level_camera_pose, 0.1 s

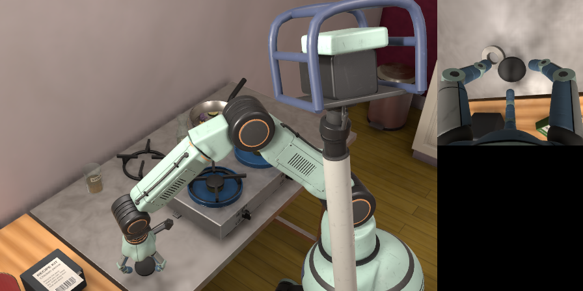R -217 1098 894, -1 97 25, 6 25 -97, 73, tips 0 -44 147, 38 22 146, -38 22 147. Base. Camera 1137, -1 62 79, 100 1 0
R446775474499597525506525403073t500500500i500500500m500500500 B500500500

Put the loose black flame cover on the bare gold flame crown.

R446778474499597525506525403073
